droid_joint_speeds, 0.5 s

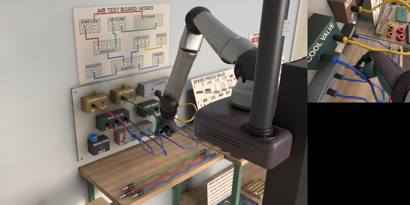R joints 19 73 14 96 53 -30 31, 587 -102 950, 51 29 -81, 0 -94 -34, 1, tips 12 35 124, 17 58 126, 7 45 63, -10 42 56, -22 42 51. Torso joints 964. Base. Camera -405 790 1604, 71 -61 -35, -66 -75 0

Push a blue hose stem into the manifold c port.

[-0.01, 0.01, 0.00, -0.01, 0.04, -0.02, 0.00, 1.00, 0.000, 0.000, 0.000, 0.000, 0.000, 0.000, 0.000, 0.000, 0.000, 0.000, 0.000, 0.000, 0.000, 0.000, 0.000, 0.000, 0.000, 0.000, 0.000]
